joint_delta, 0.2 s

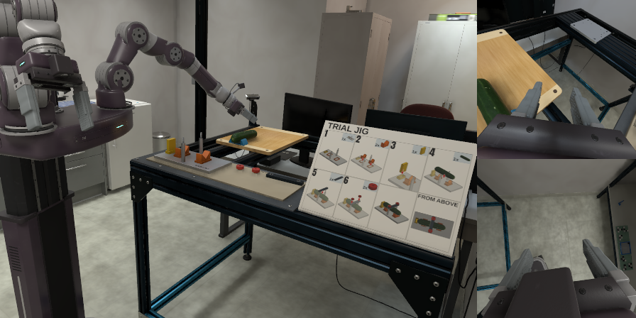R joints 34 -10 7 133 1 22 -23, 338 -372 327, 39 -26 -88, -24 -95 18, 94. L joints 60 28 71 31 86 30 71, 456 657 160, 75 31 -58, 39 -92 1, 52. Torso joints 915. Base. Camera 821 -894 477, -25 92 -31, 96 28 4

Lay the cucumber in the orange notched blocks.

R500501500500501500499500 L488459498546509419555519 B500500500
